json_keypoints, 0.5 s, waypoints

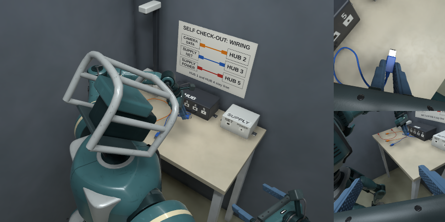R 338 -226 1126, -3 92 -38, 100 6 5, 110. L 469 328 966, 31 -26 -91, -64 -77 0, 15. Base. Camera -104 -486 1808, 39 67 -64, 87 -49 3
{"right": {"points": [342.5, -336.8, 1172.0, 273.5, -229.6, 1123.3, 403.1, -222.2, 1129.5]}, "left": {"points": [431.6, 359.4, 1075.5, 457.5, 314.9, 965.7, 480.0, 341.5, 965.7]}, "base": [0.0, 0.0, 0.000]}

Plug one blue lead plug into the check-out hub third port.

{"right": {"points": [342.4, -336.9, 1171.9, 273.4, -229.7, 1123.1, 403.1, -222.2, 1129.3]}, "left": {"points": [437.3, 389.5, 1073.8, 484.3, 374.5, 964.0, 486.5, 394.4, 964.0]}}
